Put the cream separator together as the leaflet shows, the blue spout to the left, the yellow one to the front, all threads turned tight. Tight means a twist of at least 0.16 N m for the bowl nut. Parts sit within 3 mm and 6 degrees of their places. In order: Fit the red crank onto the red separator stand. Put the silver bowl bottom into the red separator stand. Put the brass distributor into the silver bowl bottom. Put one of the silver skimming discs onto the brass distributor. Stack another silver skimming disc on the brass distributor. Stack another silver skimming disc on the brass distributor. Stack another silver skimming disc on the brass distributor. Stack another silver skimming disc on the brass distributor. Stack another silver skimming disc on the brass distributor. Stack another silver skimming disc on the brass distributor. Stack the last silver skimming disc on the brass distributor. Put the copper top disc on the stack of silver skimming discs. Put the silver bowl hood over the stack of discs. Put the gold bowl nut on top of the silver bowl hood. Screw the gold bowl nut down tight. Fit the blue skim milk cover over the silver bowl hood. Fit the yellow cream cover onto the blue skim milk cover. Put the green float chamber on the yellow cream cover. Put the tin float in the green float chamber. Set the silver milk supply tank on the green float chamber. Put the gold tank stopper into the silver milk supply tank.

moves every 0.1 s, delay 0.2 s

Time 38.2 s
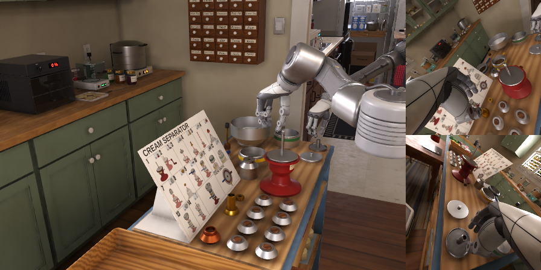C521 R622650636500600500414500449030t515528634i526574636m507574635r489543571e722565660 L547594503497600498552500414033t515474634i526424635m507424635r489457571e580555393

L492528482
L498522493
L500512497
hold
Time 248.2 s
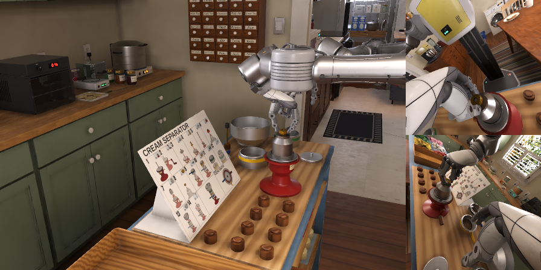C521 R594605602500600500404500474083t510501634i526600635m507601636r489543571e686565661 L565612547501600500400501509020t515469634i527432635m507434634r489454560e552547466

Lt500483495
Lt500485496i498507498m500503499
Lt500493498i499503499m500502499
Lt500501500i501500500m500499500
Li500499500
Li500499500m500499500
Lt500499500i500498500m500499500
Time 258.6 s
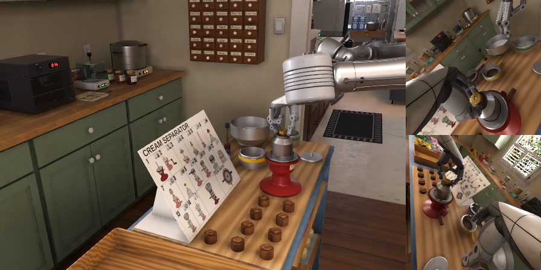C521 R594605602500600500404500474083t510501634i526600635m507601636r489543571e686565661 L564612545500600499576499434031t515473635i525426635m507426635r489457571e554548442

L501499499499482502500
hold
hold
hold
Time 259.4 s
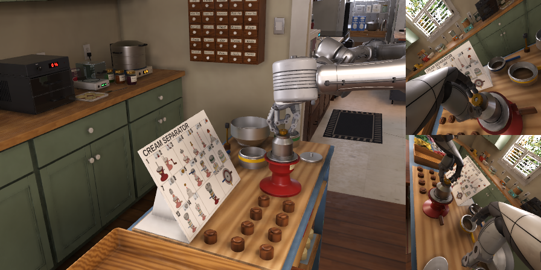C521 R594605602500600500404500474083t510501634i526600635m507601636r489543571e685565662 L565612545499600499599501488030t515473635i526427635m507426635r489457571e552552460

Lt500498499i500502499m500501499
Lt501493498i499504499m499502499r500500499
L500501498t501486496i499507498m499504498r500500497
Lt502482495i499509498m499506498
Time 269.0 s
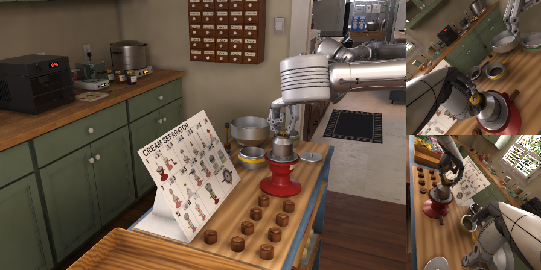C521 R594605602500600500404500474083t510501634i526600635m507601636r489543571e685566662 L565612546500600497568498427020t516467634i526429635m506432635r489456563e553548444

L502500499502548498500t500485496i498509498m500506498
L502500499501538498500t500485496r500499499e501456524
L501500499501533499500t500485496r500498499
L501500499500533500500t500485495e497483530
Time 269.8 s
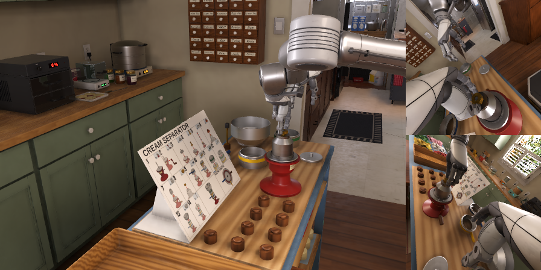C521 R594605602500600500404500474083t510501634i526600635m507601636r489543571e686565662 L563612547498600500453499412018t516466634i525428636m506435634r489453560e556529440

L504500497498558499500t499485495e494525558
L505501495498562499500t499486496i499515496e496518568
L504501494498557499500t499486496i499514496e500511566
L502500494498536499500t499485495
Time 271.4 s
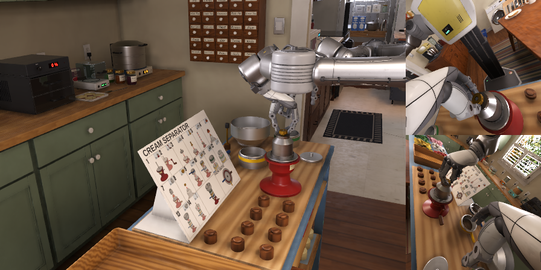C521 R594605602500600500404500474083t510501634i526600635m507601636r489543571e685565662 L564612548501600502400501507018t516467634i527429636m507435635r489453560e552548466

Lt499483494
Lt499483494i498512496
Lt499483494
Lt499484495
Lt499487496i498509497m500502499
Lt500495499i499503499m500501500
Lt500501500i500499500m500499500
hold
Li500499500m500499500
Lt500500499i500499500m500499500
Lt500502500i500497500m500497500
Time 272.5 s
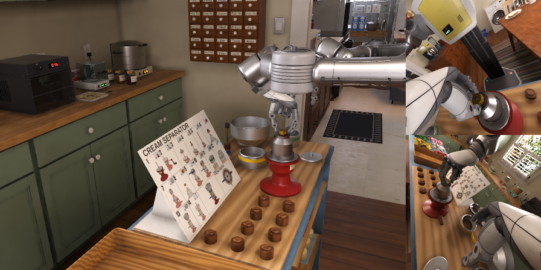C521 R594605602500600500404500474083t510501634i526600635m507601636r489543571e686565662 L565612548501600502400501507022t515469634i526428636m507434635r489453560e552548466

Lt499504500i500496500m500494500
Li500497500m500495500
Lt500502500i499500500m500495500r500502504
Lr500503507
Lr500503507
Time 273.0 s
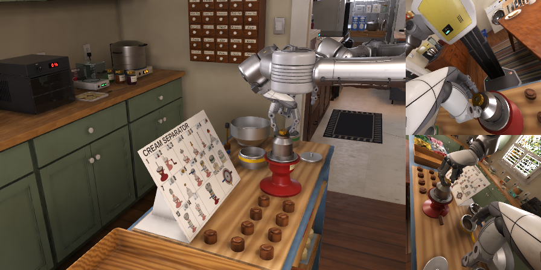C521 R594605602500600500404500474083t510501634i526600635m507601636r489543571e685565662 L565612548501600502400501507030t515472634i526424636m507428635r489453560e552548466

L501501498499497500500i500501500r500501506
L500501494497479501500r500500504
L499502489497457502500r500500503e499490470
L498501489499443502500e501485455
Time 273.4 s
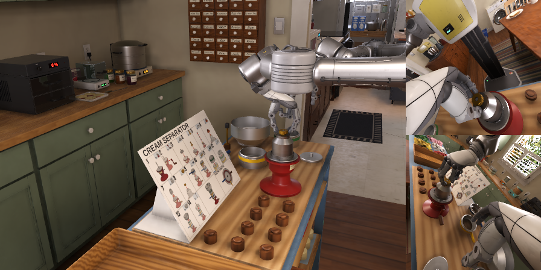C521 R594605602500600500404500474083t510501634i526600635m507601636r489543571e685565662 L565612548500600500400500503030t515472634i526425636m507426635r489456569e552548466

L499500492501439501500e504481455
L500500496502445501500e505480468
L500500498502452501500e506472481
L500501499502457501500
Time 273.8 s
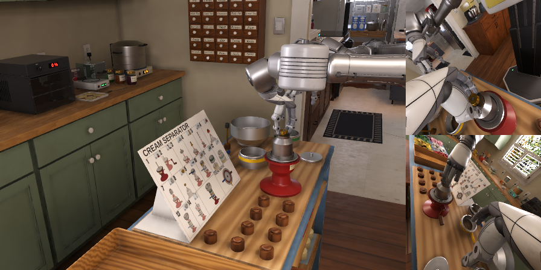C521 R594605602500600500404500474083t510501634i526600635m507601636r489543571e685565662 L564612545499600497428497431032t515472634i526426636m507423636r489456571e553542447

L500501498502460501500m499504500
L501501497502462500500e501500494
L502501496502462501500
L502501497501457502500i499502499
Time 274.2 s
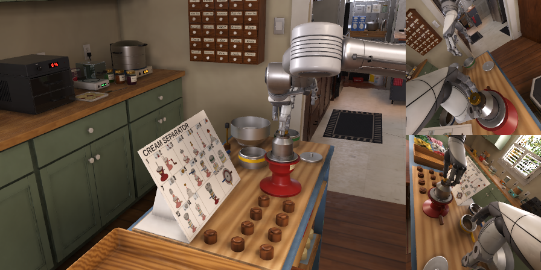C521 R594605602500600500404500474083t510501634i526600635m507601636r489543571e686565662 L564612545499600496481496402031t515472634i526425636m507425635r489456571e556532437

L501501498501448502500m500503499
L500501499502442502500i499503499e490534532
L500501499502439502500i499504499
L501500499501438503500m501500499e490518568
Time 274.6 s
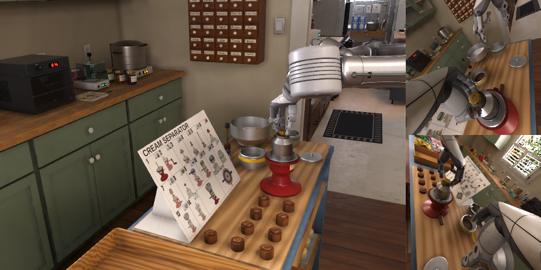C521 R594605602500600500404500474083t510501634i526600635m507601636r489543571e685565662 L565612545501600497546497411031t515472634i526424635m506426636r489456571e556543434

L501501499500438503500m501499500
L501500499499454503500i500503500m500498500
L501500499499478502500
Li500499500
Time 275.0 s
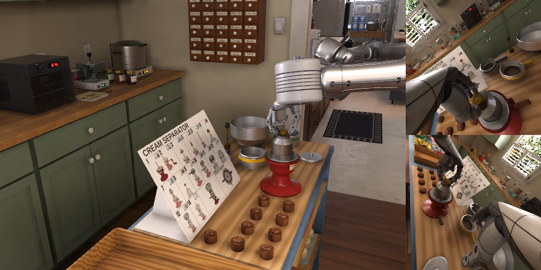C521 R594605602500600500404500474083t510501634i526600635m507601636r489543571e685565662 L565612545501600499597499477029t515473634i525427635m507427635r489456571e552552452

L500500497499499501500i500498500
hold
Lt500501500
Lt500497500i500503500m500503500
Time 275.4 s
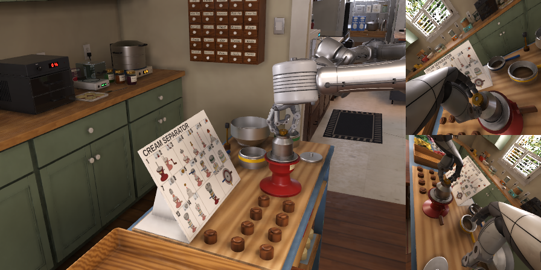C521 R594605602500600500404500474083t510501634i526600635m507601636r489543571e685565662 L565612545499600498599500488030t515472634i525426635m506426635r489456571e552553459

Lt501496500m500504500
Li500503500m500504500
Lt500497500i500504500m500504500
Lt500501500i500499500m500499500
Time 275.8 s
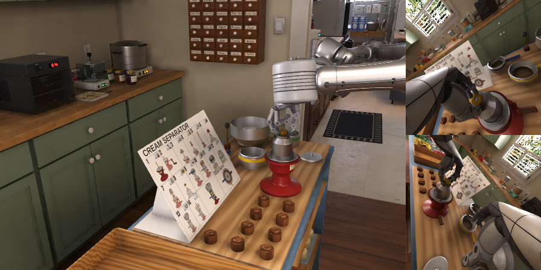C521 R594605602500600500404500474083t510501634i526600635m507601636r489543571e686565662 L565612545499600498599501488025t515470634i525428635m506429635r489456571e552553459

Lt500495499i500502499m500502499r500500499
Lt501488497i499505498m500504498r500500497
Lt501484495i499508498m500507497
Lt501486495m500505498r500500497
Lt501486496i499509498m500504499r500500497
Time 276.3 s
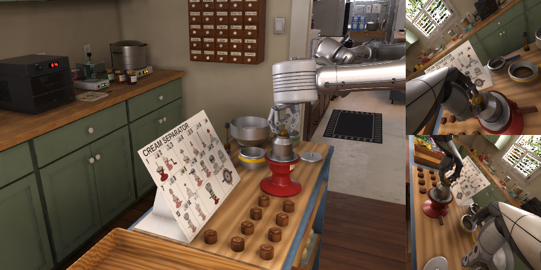C521 R594605602500600500404500474083t510501634i526600635m507601636r489543571e685565662 L565612545499600498599500488022t516468634i525429635m506432634r489456570e552553459

L500501500501515499500t501486496m500503500r500500497e500495499
L500501503501538499500t501486497m500502500r500500497
L501501502502555499500t501486496r500499497e501488459
L502501502502562498500t501486496r500499497
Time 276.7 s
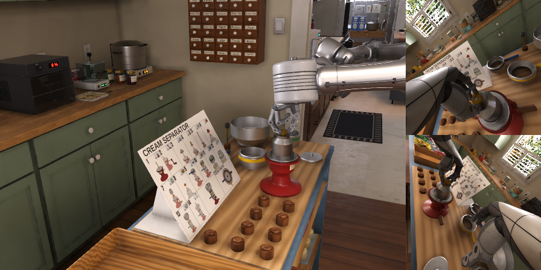C521 R594605602500600500404500474083t510501634i526600635m507601636r489543571e685565662 L565612545500600498598500480019t516467633i525429635m506435633r489456566e552552457

L501501500501562498500t500486496m500504498r500499497
L502500500501561499500t500488496i499508498m501504498r500499498e505471479
L501500499502554499500t500486496m500507497
L502500499502543498500t500486496i499508498r499498499
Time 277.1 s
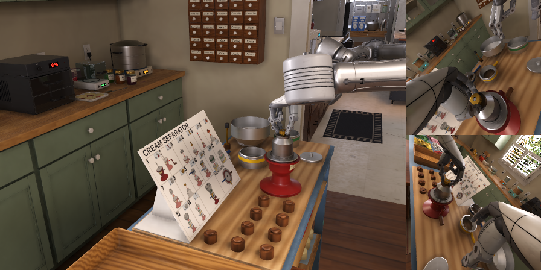C521 R594605602500600500404500474083t510501634i526600635m507601636r489543571e686565662 L565612546500600497552498415020t516467634i525429635m506432635r489455562e555546437

L500500498501535498500t500485496i499506499e501456527
L500500498501533499500t500485496
L501500499500533500500t500486496i499507498e496491528
L502500499499536500500t500486496i499509497m501504498e491528519
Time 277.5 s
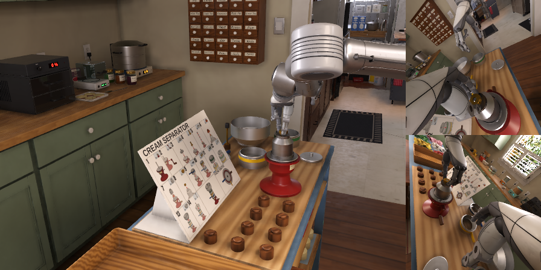C521 R594605602500600500404500474083t510501634i526600635m507601636r489543571e686565662 L564613546500600499489499401020t516467634i525429635m505433634r489453560e557530437

L503500497499538499500t500486496e489544520
L503500497499543499500t500486496
L503500497499551499500t499487496
L504501497498559499500t499488496i499511497
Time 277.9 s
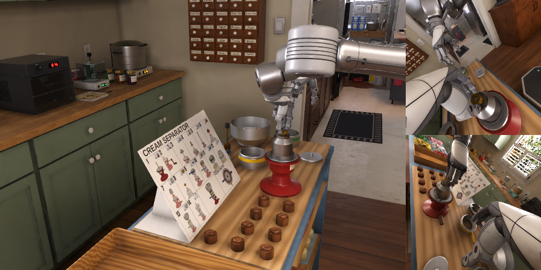C521 R594606602500600500404500474083t510501634i526600635m507601636r489543571e686566662 L564612546499600500443499418019t516466634i525429635m506434634r488453560e555535441

L504501496498562499500t499487496i499513497m500504499e498515569
L503501496498552499500t499487496i499511497
L502500495498529500500t499486496
Lt499485496i499509498
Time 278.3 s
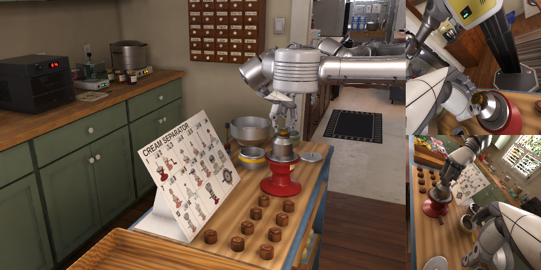C521 R594606602500600500404500474083t510501634i526600635m507601636r489543571e686565662 L564612547500600502401500483019t516467633i525428635m506435633r488453560e552545459

L500501494t499485496m501503499
Lt499485496
L501500498500500500500t499485495
Lt499485495
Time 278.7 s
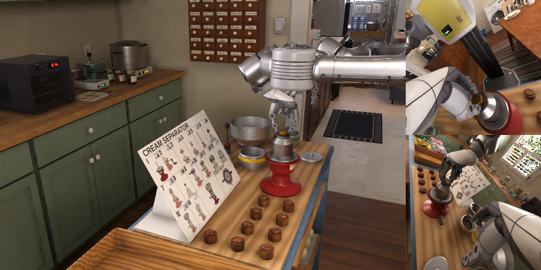C521 R594605602500600500404500474083t510501634i526600635m507601636r489543571e685565662 L565612547500600501400500508018t516467634i525429635m506435634r488453560e552546466

Lt499485495
Lt499485495
L501500498500500500500t499485495
Lt499485495
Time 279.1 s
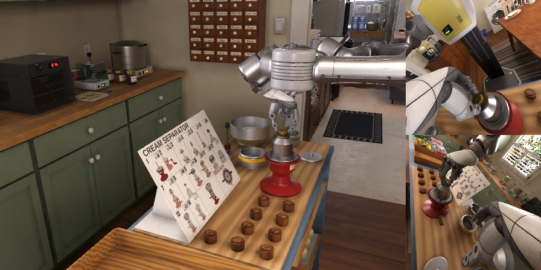C521 R594605602500600500404500474083t510501634i526600635m507601636r489543571e685565662 L565612548501600502400500508018t516467634i525429635m507435634r488453560e552546466

Lt499485495
Lt499485496
L501500498500500500500t499485496
Lt499485496
Lt499485495
Lt499485495
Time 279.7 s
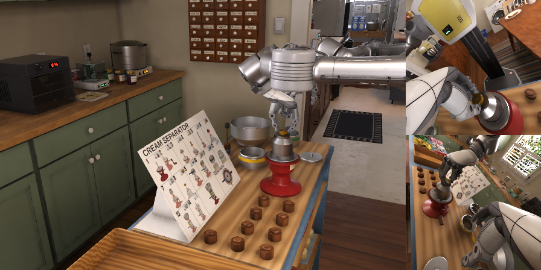C521 R594605602500600500404500474083t510501634i526600635m507601636r489543571e685565662 L565612548501600502400501507018t516467634i526429635m507436634r488453560e552547466

Lt499487496i499508498
Lt499495499i500503499m500501499
Lt500501500i500499500m500499500
hold
Li500499500m500499500
Lt500500499i500499500m500499500
Lt500501500i500497500m500497500
Lt500503500i500497500m500496500
Li500498500
Li499500500m500496500r500501503
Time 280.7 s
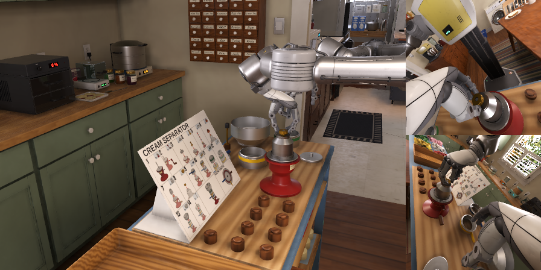C521 R594605602500600500404500474083t510501634i526600635m507601636r489543571e685565662 L565612548501600502400501507023t515470634i526427636m507433634r488453560e552547466

Li500501500m500496501r500501505
Lr500501506
L501501498500499500500m500498501r501501506
L500501495497487501500r501501505
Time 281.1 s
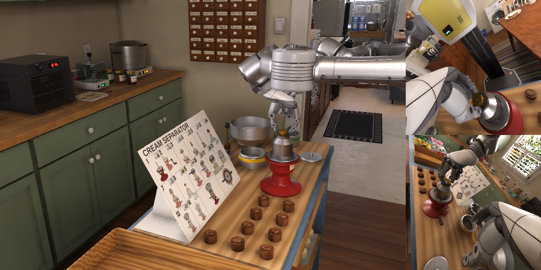C521 R594605602500600500404500474083t510501634i526600635m507601636r489543571e685565662 L565612548501600502400501508029t515472634i525426635m507428634r488454563e552547466

L499502490496471502500r501502504
L499502490498461501500e500491472
L500501493501459500500r500501502e501488471
L500500497501458501500
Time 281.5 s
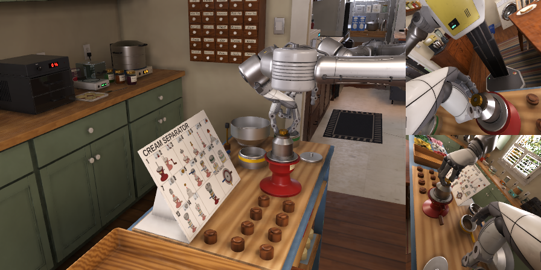C521 R594605602500600500404500474083t510501634i526600635m507601636r489543571e685565662 L564612546499600498401499488030t515472634i526426635m507426635r489455570e552546461

L500500498501459501500
L500500498502472500500
L500500498502488499500
hold
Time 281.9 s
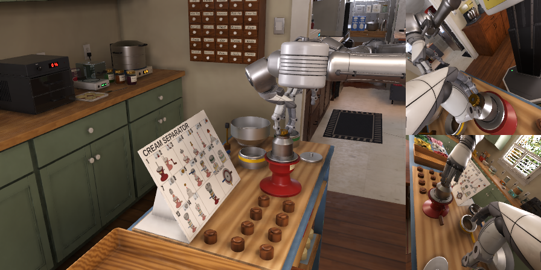C521 R594605602500600500404500474083t510501634i526600635m507601636r489543571e686565662 L564612545499600497425497434031t515472634i526426635m507425636r490456571e553540446

hold
Lm500502499
Lm500503499
L501500497
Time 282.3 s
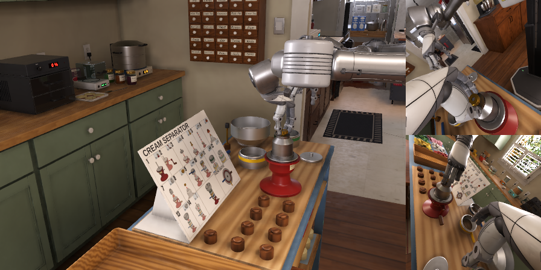C521 R594605602500600500404500474083t510501634i526600635m507601636r489543571e686565662 L564612545500600498432499427031t515472634i526426635m507425636r490456572e554539443

L501500496500500501500
L500501497
hold
Lm500504499
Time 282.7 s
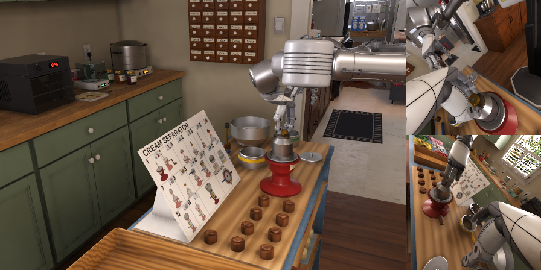C521 R594605602500600500404500474083t510501634i526600635m507601636r489543571e686565662 L565612545499600498432498427031t515472634i526426635m507424636r490456572e554539442

hold
Lt500499501i500503500m500501500
Lt501497501i500505500
Lt501496500i500505500
Lt501495500i500501500m500501500
Lt500497499i499503499m500503499
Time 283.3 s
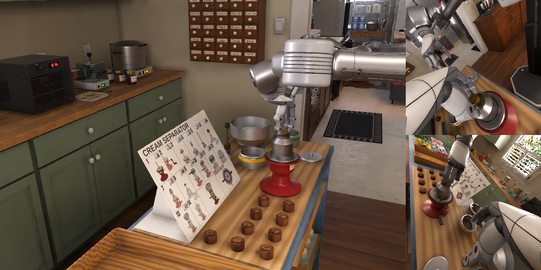C521 R594605602500600500404500474083t510501634i526600635m507601636r489543571e685565662 L564612545499600498432498427029t515471634i526428636m507424636r490456572e554539442

Lt500492498i499505498m500505498r500500498
Lt501488496i499509498m500508497r500500497
Lt501486496i499509498m500509497r500500497
Lt501488496i498509497m500509497r500500497
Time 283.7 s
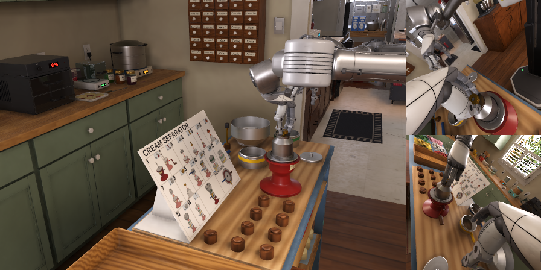C521 R594605602500600500404500474083t510501634i526600635m507601636r489543571e685565662 L565612545499600498432498427023t516466634i526429636m506424635r490456571e554539442

Lt500488496i498509497r500500497
L500500498500506500500t500488496r500500497
L500500500501523499500t500488497r500500497e495510531
L500500502501537499500t500488497r500499497
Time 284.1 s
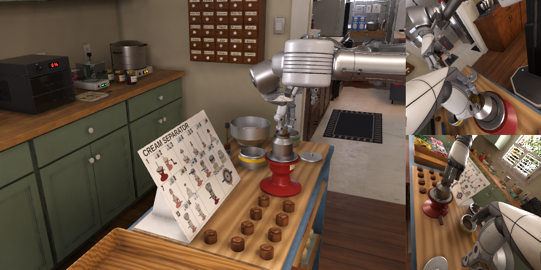C521 R594605602500600500404500474083t510501634i526600635m507601636r489543571e685565662 L565612545499600498431498427020t516464633i526430635m506425635r490456567e554539442

L499499502501544499500t500488496i499507498r500499497
L500500502501538499500t500487496r500499497e497509550
L501500502500522500500t500487496m500507498
Lt501486495r500499498
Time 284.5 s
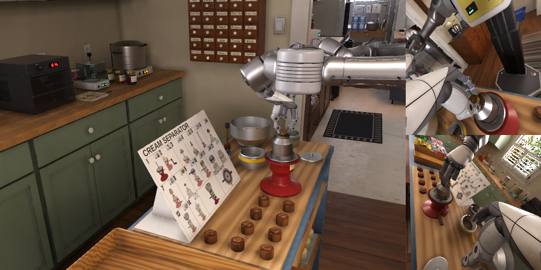C521 R594605602500600500404500474083t510501634i526600635m507601636r489543571e685565662 L564612545500600500405500470019t516465634i525432635m506427635r490455563e552545453

Lt501486495
Lt501485495m500505499r499498499
L501500498t501485495
Lt501485495
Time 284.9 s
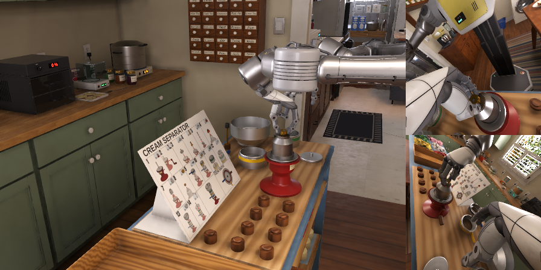C521 R594605602500600500404500474083t510501634i526600635m507601636r489543571e686565662 L564612545500600500402500481020t516466634i526431635m506428634r489454561e552545458

Lt501485495
Lt501485495
Lt500489497i499505499m500504499
Lt500497500i500501500m500501500
Lt500501500i500499500m500499500
hold
Li500499500m500499500
Lt500500499i500499500m500499500
Lt500501500i500498500m500498500
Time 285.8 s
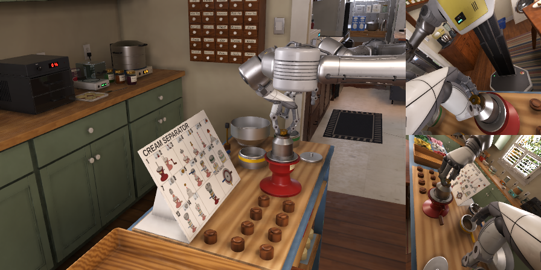C521 R594605602500600500404500474083t510501634i526600635m507601636r489543571e686565662 L564612545500600500402500481024t515468634i526430635m506426635r489453560e552545458

hold
Lt500501500m500499500
Lm500501500
L500500499500495500500m500502500
L501498500500476500500t500502500i500499500r500502504
L501497500500457500500i500498500r500501505e502486475
L501497498501446500500t500502500m501500500r500501506
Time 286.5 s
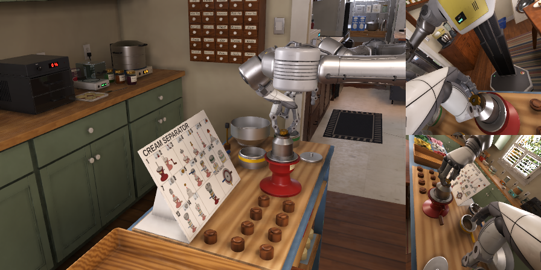C521 R594605602500600500404500474083t510501634i526600635m507601636r489543571e686565662 L564612546500600500402500479026t515470634i526428635m506426635r489453560e552545458

L501498498501446501500m501499500r501501506
L501500498502453500500t500501500e507466485
L501500499502461500500r500502504
L501500499502465500500
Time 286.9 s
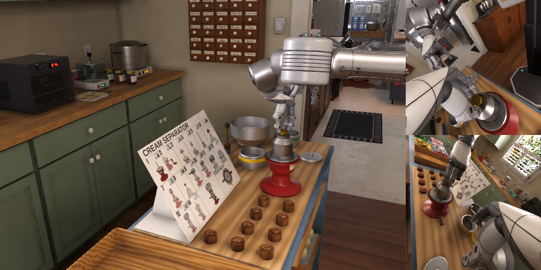C521 R594605602500600500404500474083t510501634i526600635m507601636r489543571e686565662 L564611546499600498438498422029t515472634i526426635m507426635r489455567e554537443

L502500498501465500500r500501502
L503500498501464500500
L502501497502462501500
L501501498502456501500e493535509
